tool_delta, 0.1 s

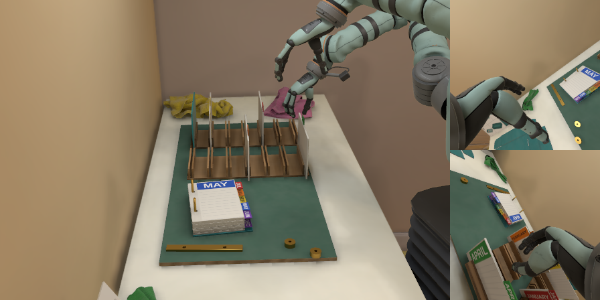R 194 598 1464, -6 100 6, -93 -3 -37, 26, tips 12 20 105, 20 58 105, 5 59 105. L 148 356 1088, 0 100 0, 97 0 23, 81, tips 13 10 103, 18 -89 104, 3 -90 105. Base. Camera 800, -1 44 90, 100 3 0

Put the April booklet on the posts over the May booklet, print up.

R491488504500511515499t500500500i500500500m500500500 L500500500
